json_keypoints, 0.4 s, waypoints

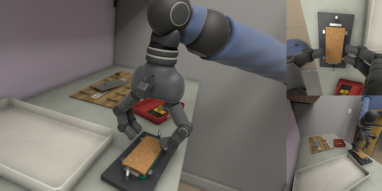R 835 -26 69, 2 1 -100, 82 -57 1, 51, tips 0 -38 162, 15 36 164, -15 36 164. Base. Camera 919 308 318, -16 -91 -39, -99 13 11
{"arm": {"points": [833.2, -26.6, 189.1, 805.9, -5.2, 68.8, 864.4, -46.2, 69.5], "thumb": [0.0, -37.6, 161.9], "index": [15.2, 36.4, 163.9], "middle": [-15.2, 36.5, 163.7]}, "base": [0.0, 0.0, 0.000]}

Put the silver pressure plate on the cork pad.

{"arm": {"points": [833.8, -26.9, 199.2, 806.2, -5.7, 78.9, 864.6, -46.6, 79.4], "thumb": [0.0, -37.5, 161.7], "index": [15.2, 36.2, 163.9], "middle": [-15.2, 36.3, 163.8]}, "base": [-0.6, -0.1, 0.001]}
